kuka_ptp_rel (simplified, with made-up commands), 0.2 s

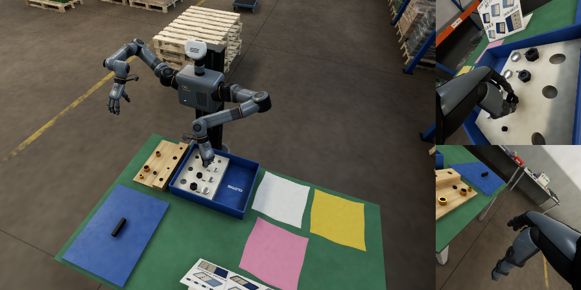R joints 80 129 -63 123 -71 63 -162, 429 -331 1060, 0 0 -100, 100 0 0, 96, tips 17 -13 122, 29 106 123, 6 107 125, -18 107 121. L joints 106 83 -107 134 67 -87 124, 523 254 922, 0 0 -100, -62 -78 0, 9, tips 16 -28 123, 25 -62 125, 6 -45 64, -14 -43 56. Torso joints 534. Base. Camera 1229 587 1985, -61 -23 -76, -38 92 3

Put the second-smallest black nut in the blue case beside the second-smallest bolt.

L: PTP_REL {A1 -0.36, A2 -0.15, A3 -0.14, A4 -0.02, A5 -0.41, A6 0.19, A7 0.26}
L: GRIP(0.0)
